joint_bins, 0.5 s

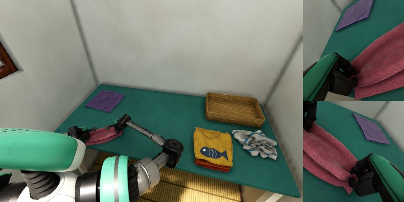R joints 62 51 -62 105 53 -57 31, 560 -134 818, -1 10 -100, 93 38 3, 1, tips 17 44 121, 21 61 125, 4 60 124, -12 56 122, -28 59 110. L joints 83 37 -90 109 35 -81 86, 536 71 818, 4 1 -100, -99 -15 -4, 2, tips 15 -44 121, 19 -60 125, 4 -61 124, -13 -58 122, -27 -59 109. Torso joints 201. Base. Camera -174 -298 1651, 78 -9 -62, -14 -99 -4

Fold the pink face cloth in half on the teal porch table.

127 129 128 129 128 128 128 0 129 130 127 128 126 128 128 126 128 128 126 128 128 126 128 128 128 128 129 128 128 128 0 128 126 126 128 130 127 128 130 127 128 130 128 128 130 128 128 128 128 128
